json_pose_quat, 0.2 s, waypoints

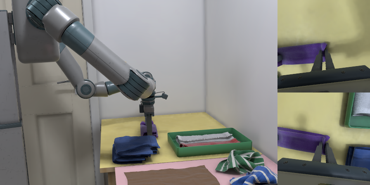R 535 -67 779, 3 8 -100, -32 -94 -9, 13. L 603 136 780, -3 -8 -100, 32 94 -9, 11. Base. Camera -20 -1510 1267, 33 93 -17, 94 -34 -5
{"right": {"position": [0.535, -0.067, 0.779], "rotation": [0.042, -0.986, 0.162, -0.008], "gripper": 0.013}, "left": {"position": [0.603, 0.136, 0.780], "rotation": [0.007, -0.163, -0.986, 0.044], "gripper": 0.011}, "base": [0.000, 0.000, 0.000]}

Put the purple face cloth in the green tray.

{"right": {"position": [0.537, -0.062, 0.777], "rotation": [0.039, -0.986, 0.164, -0.007], "gripper": 0.006}, "left": {"position": [0.600, 0.130, 0.777], "rotation": [0.006, -0.162, -0.986, 0.040], "gripper": 0.006}}
